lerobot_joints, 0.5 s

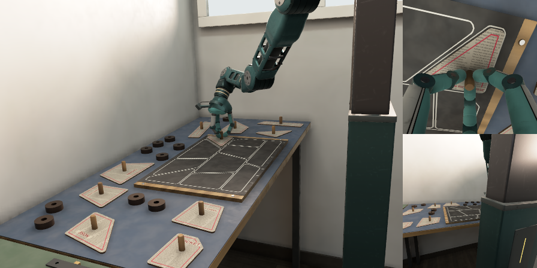R joints 49 38 55 37 -109 70, 433 -313 860, 0 -1 -100, -37 -93 1, 13, tips 0 -15 151, 12 7 151, -12 7 151. Torso joints 731. Base. Camera -77 1104 1287, 38 -89 -27, -93 -37 -6
{"j1.pos": 49.1, "j2.pos": 37.5, "j3.pos": 54.8, "j4.pos": 36.9, "j5.pos": -108.7, "j6.pos": 69.7, "grip.pos": 8, "thumb_x.pos": 0.0, "thumb_y.pos": -15.3, "thumb_z.pos": 151.0, "index_x.pos": 12.4, "index_y.pos": 7.1, "index_z.pos": 150.9, "middle_x.pos": -12.3, "middle_y.pos": 7.1, "middle_z.pos": 150.9, "t1.pos": 730.7, "forward.pos": 0.0, "left.pos": 0.0, "turn_left.pos": 0.0}

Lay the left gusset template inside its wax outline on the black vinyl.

{"j1.pos": 49.5, "j2.pos": 38.9, "j3.pos": 59.8, "j4.pos": 39.5, "j5.pos": -111.9, "j6.pos": 76.9, "grip.pos": 32, "thumb_x.pos": 0.0, "thumb_y.pos": -31.9, "thumb_z.pos": 152.0, "index_x.pos": 27.5, "index_y.pos": 15.8, "index_z.pos": 152.1, "middle_x.pos": -28.4, "middle_y.pos": 15.7, "middle_z.pos": 152.1, "t1.pos": 730.8, "forward.pos": 0.0, "left.pos": 0.0, "turn_left.pos": 0.0}
